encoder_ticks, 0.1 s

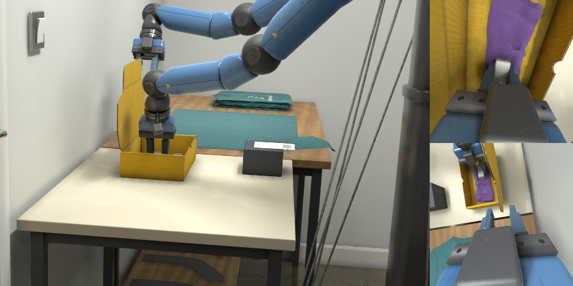R joints 20 50 45 34 -106 -103, 666 -297 230, 0 58 -82, 100 -1 0, 36. L joints -25 37 41 14 -72 -69, 581 -70 36, 0 -25 -97, -100 0 0, 29. Torso joints 758. Base. Camera 261 1841 510, 8 -97 -21, -99 -9 4
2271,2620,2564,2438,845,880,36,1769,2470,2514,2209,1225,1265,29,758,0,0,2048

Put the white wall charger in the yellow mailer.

2271,2619,2566,2438,844,881,36,1769,2470,2513,2209,1225,1264,48,758,0,0,2048
